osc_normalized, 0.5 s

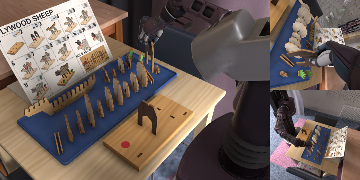R 564 -446 175, 30 -16 -94, 47 89 0, 6, tips 19 35 104, 19 49 104, 4 57 105, -8 34 55, -18 33 50. Base. Camera 13 277 712, 50 -58 -65, -76 -66 0

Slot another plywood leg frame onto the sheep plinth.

[-0.474, 0.296, 0.251, 0.224, -0.060, 0.307, 1.00, 0.000, 0.000, 0.000, 0.000, 0.000, 0.000, 0.000, 0.000, 0.000, 0.000, 0.000, 0.000, 0.000, 0.000, 0.000, 0.000, 0.000, 0.000]
